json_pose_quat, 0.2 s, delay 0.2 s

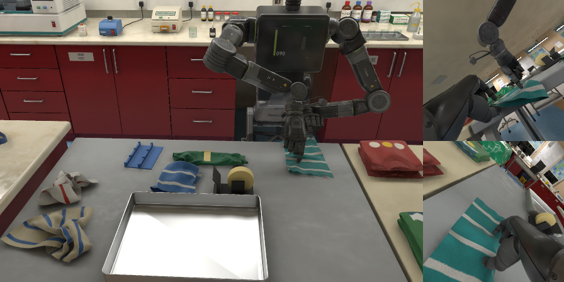R 465 -4 815, 0 0 -100, 100 0 0, 38, tips 15 10 124, 15 83 125, 6 44 73, -9 40 64, -21 39 59. L 334 68 815, 88 0 -47, -47 0 -88, 5, tips 15 -32 125, 16 -61 126, 7 -44 74, -10 -40 66, -21 -39 59. Base. Camera 1579 -262 1520, -86 -4 -51, -5 100 0
{"right": {"position": [0.465, -0.004, 0.815], "rotation": [0.000, -0.708, -0.706, 0.002], "gripper": 0.038, "thumb": [0.015, 0.010, 0.124], "index": [0.015, 0.083, 0.125], "middle": [0.006, 0.044, 0.073], "ring": [-0.009, 0.040, 0.064], "little": [-0.021, 0.039, 0.059]}, "left": {"position": [0.334, 0.068, 0.815], "rotation": [0.363, -0.604, 0.608, -0.366], "gripper": 0.005, "thumb": [0.015, -0.032, 0.125], "index": [0.016, -0.061, 0.126], "middle": [0.007, -0.044, 0.074], "ring": [-0.010, -0.040, 0.066], "little": [-0.021, -0.039, 0.059]}, "base": [0.000, 0.000, 0.000]}

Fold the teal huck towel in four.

{"right": {"position": [0.464, -0.005, 0.811], "rotation": [0.000, -0.708, -0.706, 0.003], "gripper": 0.036, "thumb": [0.015, 0.012, 0.125], "index": [0.015, 0.082, 0.126], "ring": [-0.010, 0.040, 0.064]}, "left": {"position": [0.333, 0.063, 0.815], "gripper": 0.006, "thumb": [0.015, -0.032, 0.124], "index": [0.015, -0.062, 0.126], "little": [-0.021, -0.039, 0.060]}}
